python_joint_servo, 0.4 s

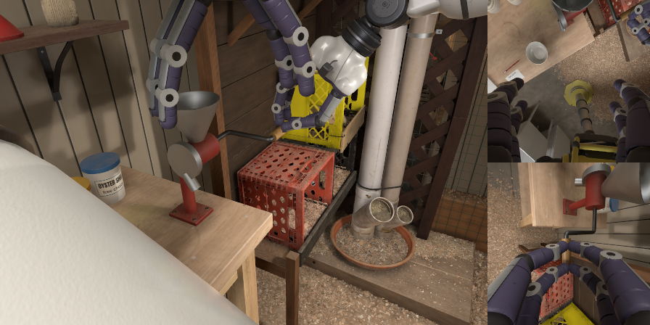R joints 134 8 -137 80 -23 33 172, 875 69 1126, 37 52 -77, 61 49 62, 0, tips 29 -13 235, 29 9 235, -29 11 235, -29 -11 235. L joints 148 33 -120 89 -44 98 -36, 610 289 1304, 0 0 -100, 13 -99 0, 202, tips 29 117 235, 29 -117 235, -29 -117 235, -29 117 235. Torso joints 564. Camera 100 439 1469, 84 -26 -48, -33 -94 -6
right.servo_j([2.337, 0.138, -2.383, 1.395, -0.406, 0.569, 3.003])
right.gripper.move(0.000)
right.move_thumb(0.029, -0.013, 0.235)
right.move_index(0.029, 0.009, 0.235)
right.move_middle(-0.029, 0.011, 0.235)
right.move_ring(-0.029, -0.011, 0.235)
left.servo_j([2.582, 0.576, -2.098, 1.557, -0.773, 1.711, -0.634])
left.gripper.move(0.202)
left.move_thumb(0.029, 0.117, 0.235)
left.move_index(0.029, -0.117, 0.235)
left.move_middle(-0.029, -0.117, 0.235)
left.move_ring(-0.029, 0.117, 0.235)
torso.move(0.564)

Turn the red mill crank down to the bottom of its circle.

right.servo_j([2.299, 0.155, -2.442, 1.526, -0.353, 0.292, 2.900])
right.move_thumb(0.029, -0.011, 0.233)
right.move_index(0.029, 0.005, 0.232)
right.move_middle(-0.029, 0.006, 0.232)
right.move_ring(-0.029, -0.007, 0.233)
left.servo_j([2.581, 0.576, -2.099, 1.558, -0.774, 1.710, -0.633])
torso.move(0.565)
